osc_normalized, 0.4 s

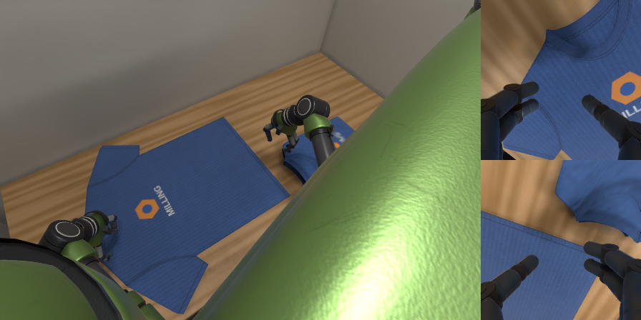R 476 -360 987, 6 -2 -100, -91 -40 -4, 54, tips 0 -36 145, 12 35 146, -12 35 146. L 482 278 948, 2 0 -100, 74 -67 2, 51, tips 0 34 145, 12 -34 146, -12 -34 146. Base. Camera 59 123 1769, 45 -34 -82, -57 -82 3

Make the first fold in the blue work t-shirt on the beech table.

[-0.076, 0.136, -0.115, 0.015, 0.035, -0.077, 0.32, 0.000, 0.021, 0.003, 0.000, -0.017, 0.003, 0.000, -0.017, 0.003, -0.087, 0.091, 0.000, -0.005, 0.009, 0.315, 0.23, 0.000, 0.033, 0.008, 0.000, -0.020, 0.009, 0.000, -0.020, 0.009, 0.000, 0.000, 0.000]
